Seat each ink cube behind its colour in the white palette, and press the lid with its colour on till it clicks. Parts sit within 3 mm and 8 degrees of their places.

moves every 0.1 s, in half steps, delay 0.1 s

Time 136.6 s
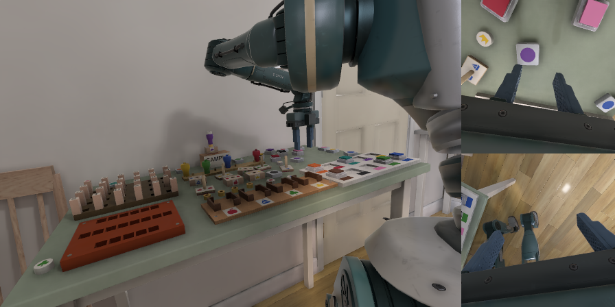C511 R676499378501600499593499463110e711463315 L559542445500600500591501541048e494465417

L512506592
L509512571
L505514544
L502512523
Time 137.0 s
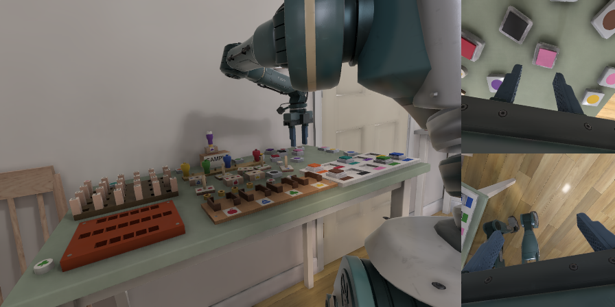C511 R676499378501600499593499463110e711463315 L562543464500600499591500542048e505468421

L501506507
hold
L500500500
hold
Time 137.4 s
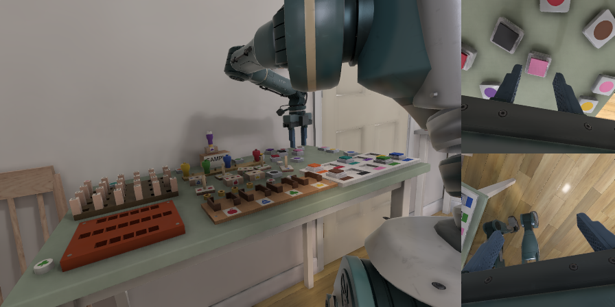C511 R676499378501600499593499463110e711463315 L562545467500600500591500542048e507469422

L499504501
L497514503500504500500
L497524503500508500500
L499526501
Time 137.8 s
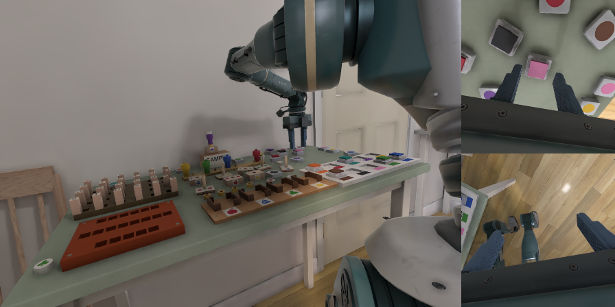C511 R676499378501600499593499463110e711463315 L562547468500600500592500540048e507469422

L497524500
L500516500
L500508500
L500504500
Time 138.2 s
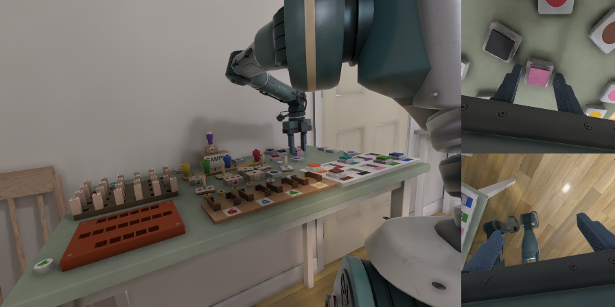C511 R676499378501600499593499463110e711463315 L562551468500600500592500539048e508472422

hold
hold
L500500500500500500479
hold
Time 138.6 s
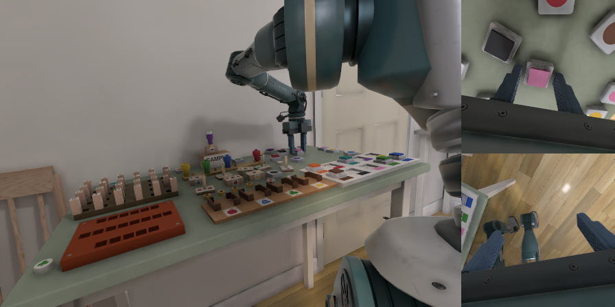C511 R676499378501600499593499463110e711463315 L561552468500600500592500539046e508472422

hold
hold
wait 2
L501488499
L503476492
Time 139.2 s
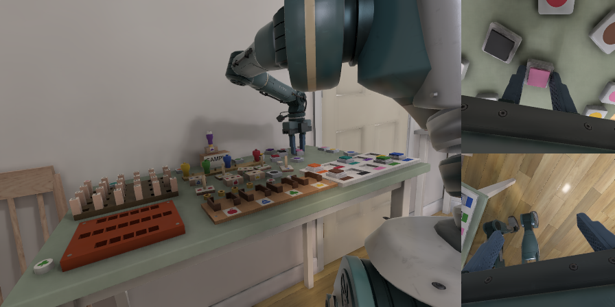C511 R676499378501600499593499463110e711463315 L561552468500600500592500539036e508472422

L512466472
L523464449
L534474425
L540486411e497480497
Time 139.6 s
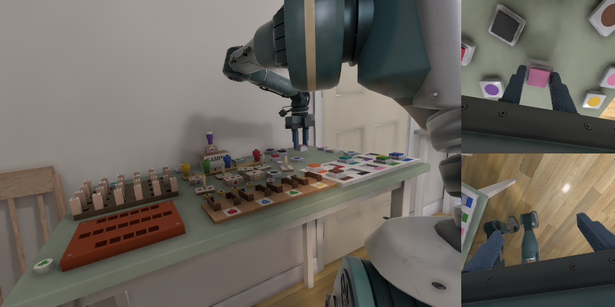C511 R676499378501600499593499463110e711463315 L564545462500600500592500539036e505468421

L543496403e504480499
L543498403
L543500403
L545500404
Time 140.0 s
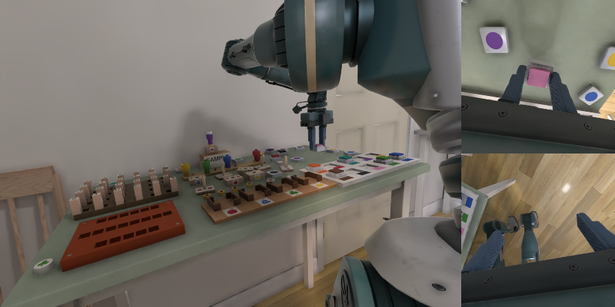C511 R676499378501600499593499463110e711463315 L573543442500600501592500539036e505464421

L545500404
L543500403497498500500
L542502404
L540504408e556492508
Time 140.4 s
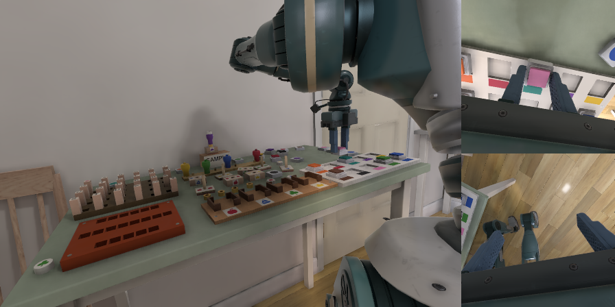C511 R676499378501600499593499463110e711463315 L583543421500600500592500539036e512463423

L537510419500500500500
L529514435
L519516458
L511516479
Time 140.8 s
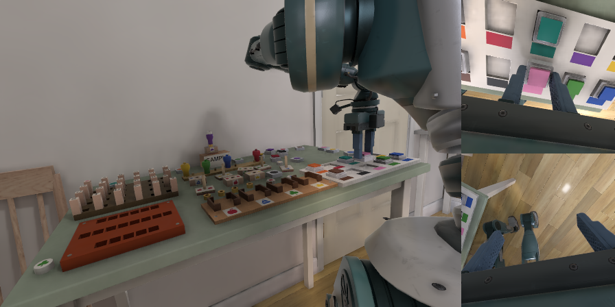C511 R676499378501600499593499463110e711463315 L590545403500600500592500539036e524463424

L503510492
hold
hold
hold
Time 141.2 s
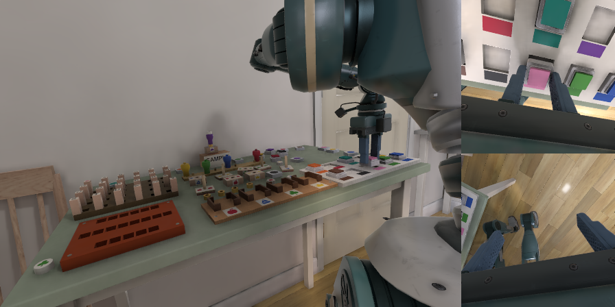C511 R676499378501600499593499463110e711463315 L592547400500600500592500539036e527464424

L500504503
L500508506
L500510503
L500512500
